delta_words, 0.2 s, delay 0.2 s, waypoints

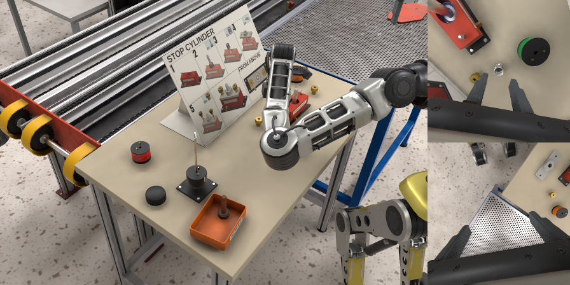R 610 607 1203, 0 100 0, -99 0 -17, 110. L 186 815 989, -1 100 0, 9 0 -100, 41. Base. Camera 1699, 0 68 73, 100 0 0

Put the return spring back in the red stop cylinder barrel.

R right 1 down 1 away 1 L left 2 down 13 near 2 tipaway 0 B500500500
